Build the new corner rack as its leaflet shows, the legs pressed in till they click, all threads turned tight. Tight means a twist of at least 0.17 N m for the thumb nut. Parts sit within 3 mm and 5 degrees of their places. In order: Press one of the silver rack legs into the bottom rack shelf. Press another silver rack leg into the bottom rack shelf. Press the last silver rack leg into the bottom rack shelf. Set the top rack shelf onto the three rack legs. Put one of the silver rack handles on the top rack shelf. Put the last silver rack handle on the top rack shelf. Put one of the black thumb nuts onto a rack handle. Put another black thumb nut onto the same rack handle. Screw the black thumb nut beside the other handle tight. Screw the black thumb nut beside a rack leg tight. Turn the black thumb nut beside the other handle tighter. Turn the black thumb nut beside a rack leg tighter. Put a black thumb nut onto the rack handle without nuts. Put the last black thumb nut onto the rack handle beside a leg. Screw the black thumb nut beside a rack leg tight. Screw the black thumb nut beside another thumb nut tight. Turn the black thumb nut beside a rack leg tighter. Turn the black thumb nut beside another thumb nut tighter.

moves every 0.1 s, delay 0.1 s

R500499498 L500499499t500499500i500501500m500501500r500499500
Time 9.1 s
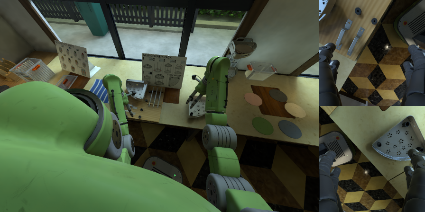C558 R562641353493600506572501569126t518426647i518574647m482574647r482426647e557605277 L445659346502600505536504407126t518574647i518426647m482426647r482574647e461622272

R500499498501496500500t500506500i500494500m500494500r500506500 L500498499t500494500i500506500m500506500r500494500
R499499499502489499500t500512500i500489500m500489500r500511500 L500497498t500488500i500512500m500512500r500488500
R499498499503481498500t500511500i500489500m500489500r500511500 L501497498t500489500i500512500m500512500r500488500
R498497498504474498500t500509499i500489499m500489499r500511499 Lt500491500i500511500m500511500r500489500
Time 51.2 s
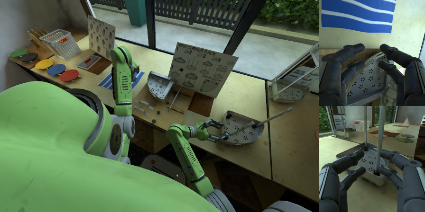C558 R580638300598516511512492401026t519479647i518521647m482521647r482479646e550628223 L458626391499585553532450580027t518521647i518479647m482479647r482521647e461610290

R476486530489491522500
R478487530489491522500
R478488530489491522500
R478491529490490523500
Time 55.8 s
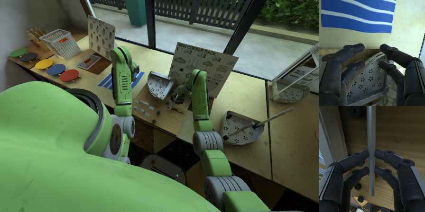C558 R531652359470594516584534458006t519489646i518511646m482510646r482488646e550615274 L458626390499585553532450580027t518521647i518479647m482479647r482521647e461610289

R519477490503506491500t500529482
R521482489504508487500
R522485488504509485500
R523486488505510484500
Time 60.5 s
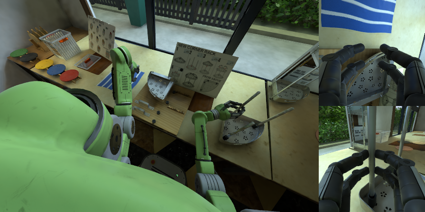C558 R617635329597498526526498403006t519489646i518511646m482510646r482489645e552638236 L458626391499585553532450580027t518521647i518479647m482479647r482521647e461610290

hold
R500502499
R500504499500499501500
R500505499
R500506499
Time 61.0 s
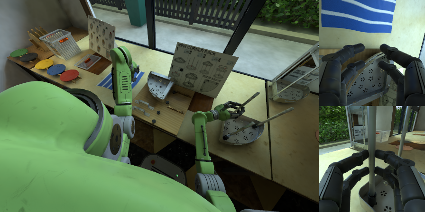C558 R617636329596499527527498404006t519489646i518511646m482510646r482489645e551639235 L458626391499585553532450580027t518521647i518479647m482479647r482521647e461610290

R500507499
R500509499
R500511499
R500513499
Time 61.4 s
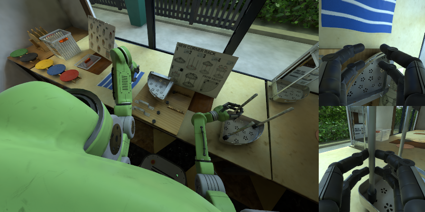C558 R617640329596499527527498404006t519489646i518511646m482510646r482489645e551639235 L458626391499585553532450580027t518521647i518479647m482479647r482521647e461610290

R500512499
R500510499
R500511498
R500514498
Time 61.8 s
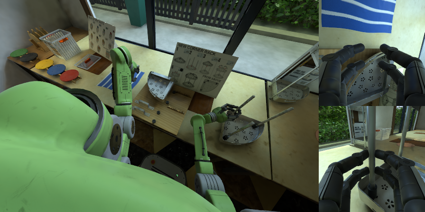C558 R618643330596498527527498404006t519489646i518511646m482511646r482489645e552640236 L458626391499585553532450580027t518521647i518479647m482479647r482521647e462610290

R501514499
Rm500460472r500538474
R501508498
R501503498
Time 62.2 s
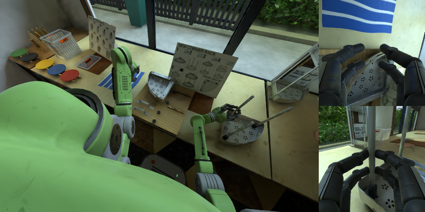C558 R618643330596497527527499404006t519489646i518511646m482511646r482489645e552640237 L458626391499585553532450580027t518521647i518479647m482479647r482521647e462610291

R501498498
R500494498
R499493499
R499494499
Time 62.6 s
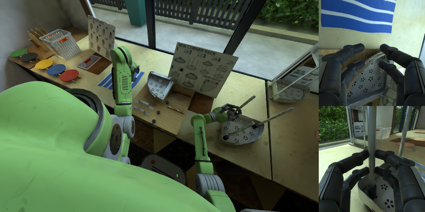C558 R617642329596499527527498404006t519490646i518512646m482510646r482488645e551639235 L458626391499585553532450580027t518521647i518479647m482479647r482521647e461610290

hold
hold
hold
R500502499t500522488i500467480m500468481r500531482
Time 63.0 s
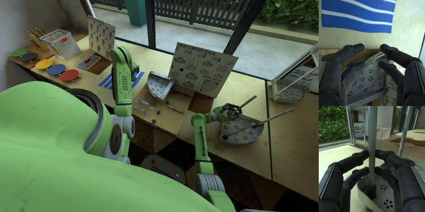C558 R617641329596499527527499404006t519490646i518512646m482510646r482488645e551639235 L458625391499585553532450580027t518521647i518479647m482479647r482521647e461610290

R500504499t500508496i500488495m500488495r500512495
Rt500499500i500500501m500501500r500500501
Rt500499500i500501500m500501500r500499500
Rt500499500i500502500m500501500r500499500
Rt500499499i500502499m500501499r500499499
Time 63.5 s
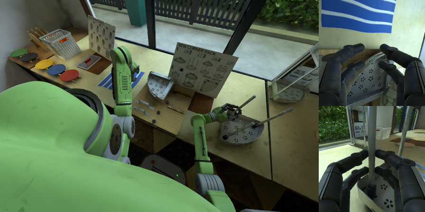C558 R617642329596499527527498404011t519487646i518514647m482513646r482486646e552639236 L458626391499585553532450580027t518521647i518479647m482479647r482521647e461610290

Rt500495499i500506499m500506499r500495499
Rt500492500i500507500m500509500r500492500
R500501498m500507500r500491500
Rm500504501r500496501
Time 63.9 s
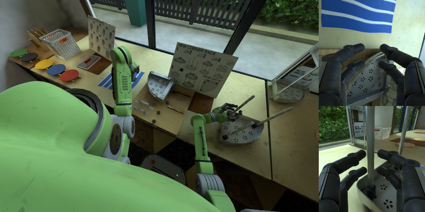C558 R617643329596499527527498404024t519480646i518520647m482520646r482479646e552639235 L458626391499585553532450580027t518521647i518479647m482479647r482521647e461610290

Rt500499501r500500501
hold
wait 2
R490497496 L489499496500497500500e498504500
R479495493e497497495 L478498493500495500500e495508502
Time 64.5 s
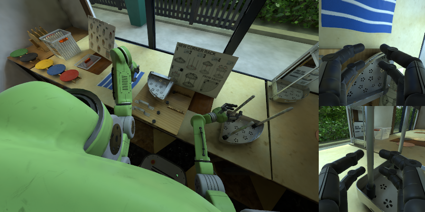C558 R615642329596499527527498404026t519479647i518521647m482521647r482479647e551639235 L456625390498585553531450581027t518521647i518479647m482479647r482521647e461610290

R472493493501500501500 L471497492500493500500e494510502
R468491495503500504500e498498498 L468497492500492500500e493508502
R465492501507498509500e495496501 L467499491500492500500e493508503
R464490508512497515500e495493505 L467498491500492500500e493505502
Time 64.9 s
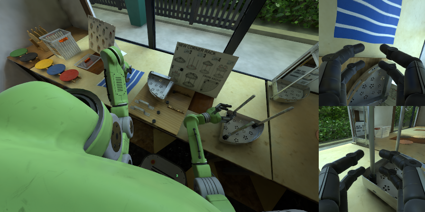C558 R602639328596504528528505404026t519479647i518521647m482521647r482479647e549638233 L443624387493585553522450584027t518521647i518479647m482479647r482521647e458614291

R463491514516496520500e494494509 L467498491500492501500e493502501
R462490517519495523500 L468498491500492501500
R462490518519495524500 L468498491500492500500
R461489518518496525500 L468498491500492500500
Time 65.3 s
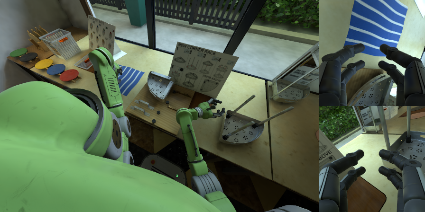C558 R585636335589525539528538412026t519479647i518521647m482521647r482479647e547635237 L428624384486585552512450586027t518521647i518479647m482479647r482521647e455614290

R461489518518498525500 L468498491500492501500
R462490518517499526500 L468498491500492501500
R463490518515500527500 L472497492500493500500
R463490518514501527500 L478497493500494500500
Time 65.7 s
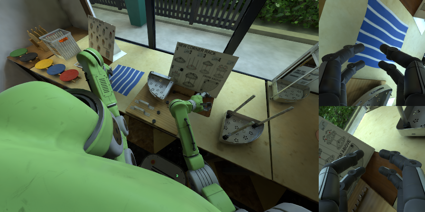C558 R568632343574546549508566426026t519479647i518521647m482521647r482479647e543632244 L415623380481585550502450586027t518521647i518479647m482479647r482521647e452614291

R464488517513502527500 L487498495
R465485516512503528500t500498500i500502500m500502500r500498500
R467481514511505529500
R470477512509506529500
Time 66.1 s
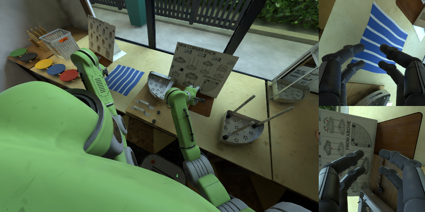C558 R552627351555563555474576440029t519477647i518522647m482522647r482478647e539627254 L411623379479585549500450587027t518521647i518479647m482479647r482521647e451614291

R473472510506507529500 L501499499
R475468508504508529500
R477464506503509529500
R478462505502509529500
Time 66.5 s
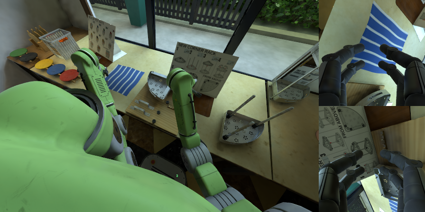C558 R540614355531577555437561451030t519477647i518523647m482523647r482477647e537617265 L411623379479585549500450587027t518521647i518479647m482479647r482521647e451614291

R479460505502510530500
R480461504502510529500
R481463504502509528500
R483467503501508525500e506476513 Le500501501
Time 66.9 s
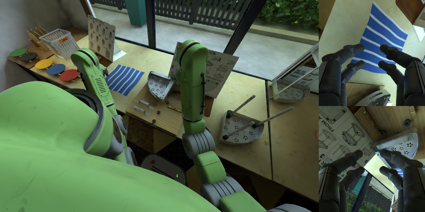C558 R530598358504583555411529464030t519477647i518523647m482523647r482477647e538605275 L411623379479585549500450587027t518521647i518479647m482479647r482521647e451614291

R487473502501506520500e506480507 Le500502501
R490481501501504514500e505488504 Le500502501
R495491499501502508500
R499496499
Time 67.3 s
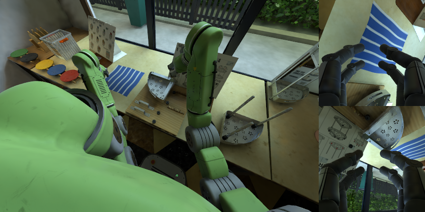C558 R524591359490582556405509471030t519477647i518523647m482523647r482477647e540600277 L411625379479585549500450587027t518521647i518479647m482479647r482521647e451616291

R501499499
hold
B500501500
B500506500
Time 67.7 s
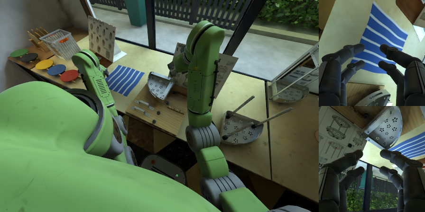C558 R525591359490582556405508470030t519477647i518523647m482523647r482477647e540600277 L411625379479585549500450587027t518521647i518479647m482479647r482521647e451616291

B500516500
B501528499
B501538499
B500546499
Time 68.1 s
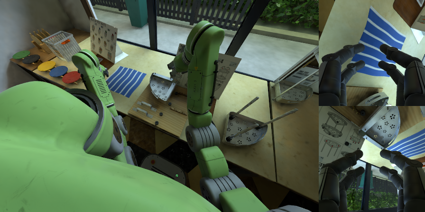C558 R524591359489582557405508470030t519477647i518523647m482523647r482477647e538600278 L411624380479584549500450586027t518521647i518479647m482479647r482521647e449616292

B500551499
B501553499
B501552499
B500549498
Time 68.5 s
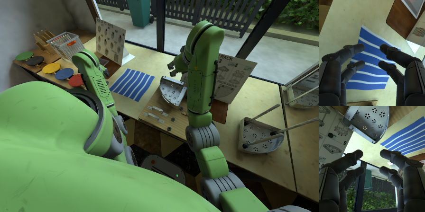C558 R525591359490582556405508470030t519477647i518523647m482523647r482477647e540600277 L411625379479585549500450587027t518521647i518479647m482479647r482521647e451616291

B500543498
B500534499
B500524500
B500512500
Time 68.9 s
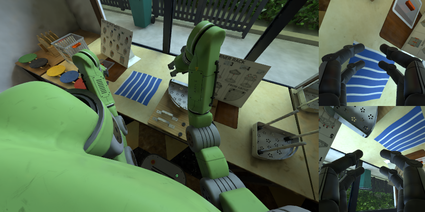C558 R525591359490582556405509470030t519477647i518523647m482523647r482477647e542600276 L412625379479585549500450587027t518521647i518479647m482479647r482521647e452616290

hold
hold
hold
hold
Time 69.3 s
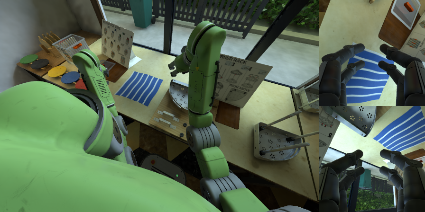C558 R525591359489582556405508470030t519477647i518523647m482523647r482477647e539600277 L411624379479585549500450586027t518521647i518479647m482479647r482521647e450616291

hold
hold
hold
hold
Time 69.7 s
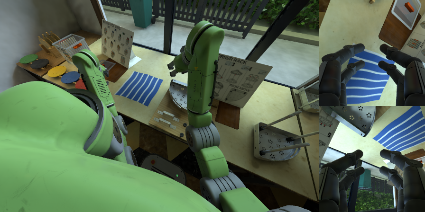C558 R525591359490582556405508470030t519477647i518523647m482523647r482477647e540600277 L411625379479585549500450587027t518521647i518479647m482479647r482521647e451616291

hold
R500501499
R497510500496501497500
R494520501492502493500
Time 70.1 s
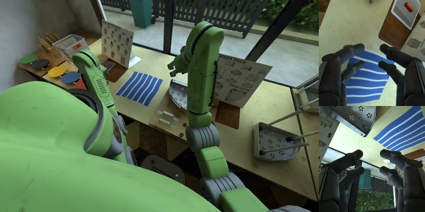C558 R524593359491583554405509471030t519477647i518523647m482523647r482477647e539600277 L411625379479585549500450587027t518521647i518479647m482479647r482521647e450616291

R491531502488502489500
R489540503484503487500
R487545504483504485500
R487547504483504484500
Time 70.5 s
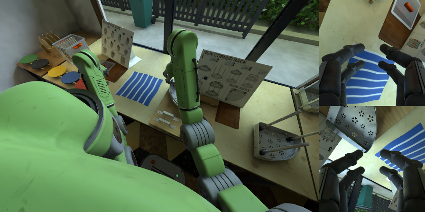C558 R520610361510593534406521472030t519477647i518523647m482523647r482477647e532596279 L411625379479585549500450587027t518521647i518479647m482479647r482521647e451616291

R488548504483503485500e480486514 Le500501501
R490548504484503487500
R497545503490502491500
R504541502496501496500
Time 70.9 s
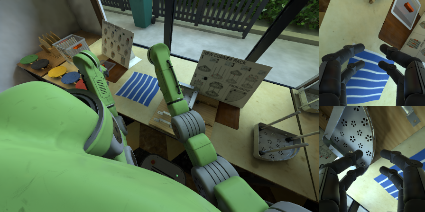C558 R517631362530595512410532469030t519477647i518523647m482523647r482477647e526593285 L412626379479585549500450587027t518521647i518479647m482479647r482521647e451617291

R507532501499500499500
R507523501
R504511500
R501503499
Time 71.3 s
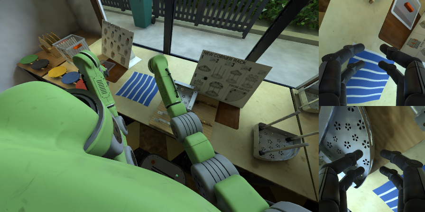C558 R519642363531595510411533469030t519477647i518523647m482523647r482477647e526599286 L411625379479585549500450587027t518521647i518479647m482479647r482521647e451617291

hold
hold
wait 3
R501498498
hold
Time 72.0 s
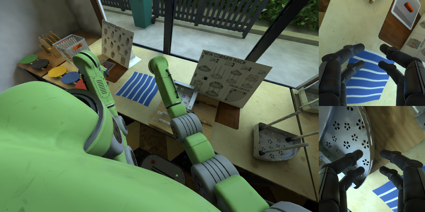C558 R519642363531595511411533469030t519477647i518523647m482523647r482477647e526599286 L411625379479585549500450587027t518521647i518479647m482479647r482521647e451617291

hold
hold
R504510500
R507519502500501500500
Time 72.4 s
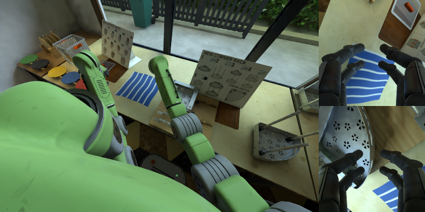C558 R520643363531595511411533469030t519477647i518523647m482523647r482477647e527600286 L412625379479585549500450587027t518521647i518479647m482479647r482521647e451617291

R508522503
R507519502t500504500i500497500m500497500r500504500
R506518501t500506500i500495500m500495500r500506500
R506515500t500506500i500495500m500495500
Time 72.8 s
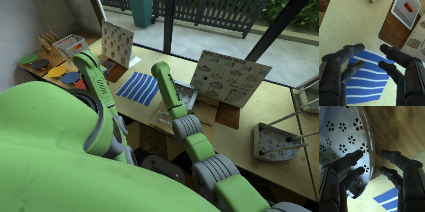C558 R523653365531595510410533470025t519480647i518521647m482521647r482480647e528604286 L411625379479585549500450587027t518521647i518479647m482479647r482521647e451617291

R504508500t500506500i500495500m500495500r500506500
R502503499t500506500i500495500m500495500r500506500
Rt500506500i500495500m500495500r500506500
Rt500506500i500495500m500495500r500506500
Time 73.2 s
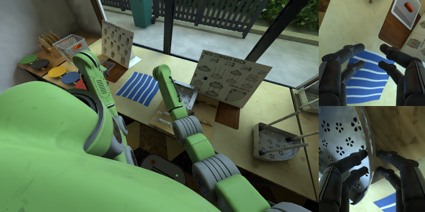C558 R524655365531595510410533470012t519487647i518515647m482515647r482486647e529606286 L411625379479585549500450587027t518521647i518479647m482479647r482521647e451617291

Rt500506500i500495500m500495500r500506500
Rt500506500i500495500m500495500r500506500
R500497498t500501500i500494500m500495500r500506500
R500491498i500494500m500495500r500505499
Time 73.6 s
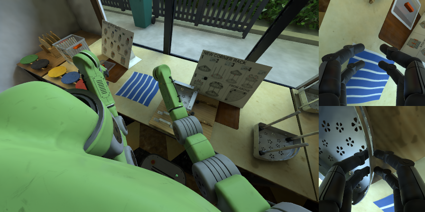C558 R524655365531595510410533470001t519492648i518510647m482510647r482492648e529606286 L411625379479585549500450587027t518521647i518479647m482479647r482521647e451617291

R500484499t500503499i500498499m500498499r500503499
R500479498t500515493i500483491m500483491r500519490
R500478497t500526485i500469480m500469480r500534478
R498479493t499532479i500460470m500460470r500542467
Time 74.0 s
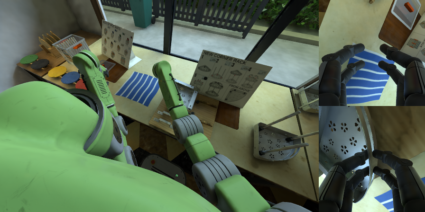C558 R523648364531595510410532470000t519493647i518508646m482508646r482493647e529603286 L411625379479585549500450587027t518521647i518479647m482479647r482521647e451617291

R496480489m500461471
R494483486t500529480r500540468
R494487486m500461471r500539469
R496492491
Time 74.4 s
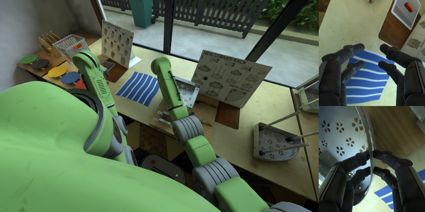C558 R521641360530595511410532470000t519495646i518508646m482508646r482495646e528602283 L411625379479585549500450587027t518521647i518479647m482479647r482521647e451617291

hold
hold
R501499499
hold
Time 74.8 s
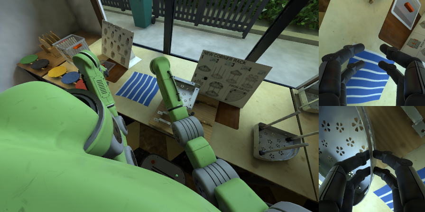C558 R521640359530595510410532470000t519495646i518508646m482508646r482495646e528601283 L411625379479585549500450587027t518521647i518479647m482479647r482521647e451617291

R501496498 L500496498
R500491498e499492501 L500491498e500493501
R500486498e499486501 L500486499e500487501
R500481499e499481501 L501482499e500482501
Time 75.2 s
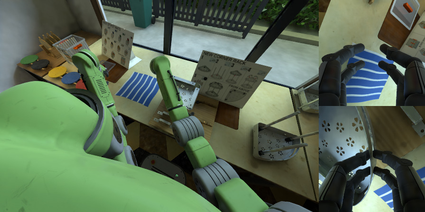C558 R521640359530595510410532470000t519495646i518508646m482508646r482495646e528601283 L411625379479585549500450587027t518521647i518479647m482479647r482521647e451616291

R501477498e499479501 L501478498e500480501
R501472498e499476501 L500473498e499477502
R501474498e499476501 L500474498e499477502
R500476499e499476501 L501476498e500477501
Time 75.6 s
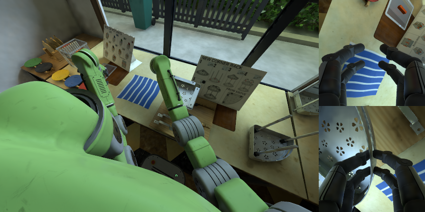C558 R521639359530595510410532470000t519495646i518508646m482508646r482495646e528600283 L411624379479585549500450587027t518521647i518479647m482479647r482521647e450616291

R500476499e499476501 L501477499e500477501
R500475499e499476501 L500476499e499477501
R500476498e499478501 L500477498e499478501
R500477498e499478501 L501477498e500479501
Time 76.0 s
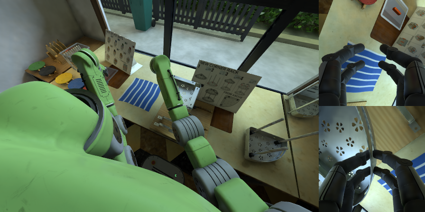C558 R521639359530595510410532470000t519495646i518508646m482508646r482495646e528600283 L411624379479585549500450587027t518521647i518479647m482479647r482521647e450616291

R501478498e499478501 L501479498e500479501
R501478498e499478501 L500478499e500479501
R501477498501500499500e499478501 L500478498e499479501
R500476499e499478501 L500477498e499478501
